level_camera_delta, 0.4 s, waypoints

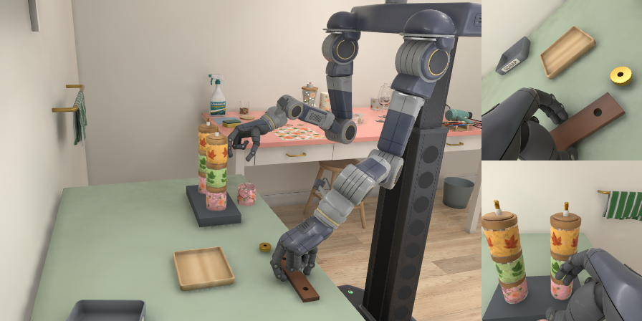R 9 394 1218, -24 79 -57, -97 -20 13, 41, tips 15 19 124, 24 75 125, 7 74 125, -10 40 66, -21 39 59. L 137 530 801, 0 100 0, 96 0 27, 43, tips 15 -17 124, 24 -75 125, 6 -76 125, -10 -40 67, -21 -39 60. Base. Camera 1344, 1 32 95, 100 -3 0

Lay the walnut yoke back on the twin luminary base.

R478528552531455504501t500499500i500500501m500501500r500500501l500500501 L500501500500500500501t500501500i500499500m500500500r500500500l500500500 B500500500
